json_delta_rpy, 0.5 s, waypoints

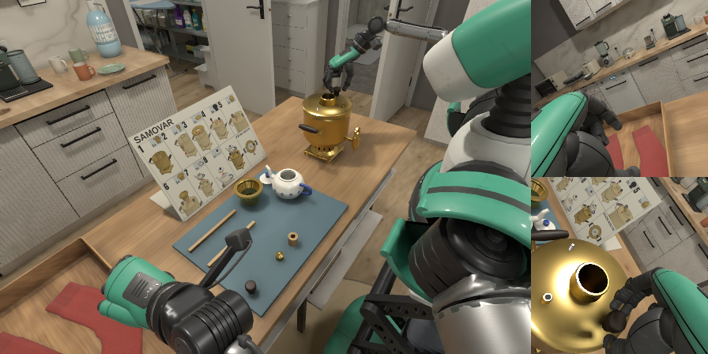R 500 -417 244, -1 0 -100, 85 53 -1, 29, tips 14 25 124, 24 69 125, 6 69 125, -10 40 66, -22 39 59. L 412 455 280, 49 -10 -86, -85 -25 -46, 32, tips 16 -14 124, 15 -79 126, 6 -44 74, -10 -40 66, -21 -39 60. Base. Camera 95 520 699, 48 -59 -65, -80 -59 -6

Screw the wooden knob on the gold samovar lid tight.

{"right": {"position": {"x": 2.1, "y": 0.1, "z": -1.8}, "rotation": {"roll": 0.3, "pitch": -0.4, "yaw": 37.2}, "grip": 0.22, "thumb": {"thumb_x": 0.7, "thumb_y": 6.0, "thumb_z": 0.0}, "index": {"index_x": 0.1, "index_y": -3.7, "index_z": 0.2}, "middle": {"middle_x": 0.0, "middle_y": -0.3, "middle_z": -0.1}, "little": {"little_x": 0.2, "little_y": 0.0, "little_z": 0.0}}, "left": {"position": {"x": 0.3, "y": 0.4, "z": -0.3}, "grip": 0.34, "thumb": {"thumb_x": 0.0, "thumb_y": 0.3, "thumb_z": 0.0}, "index": {"index_x": 0.0, "index_y": 0.1, "index_z": 0.0}, "middle": {"middle_x": 0.0, "middle_y": 0.0, "middle_z": -0.1}, "ring": {"ring_x": -0.1, "ring_y": 0.1, "ring_z": -0.8}, "little": {"little_x": 0.5, "little_y": 0.1, "little_z": -0.8}}}
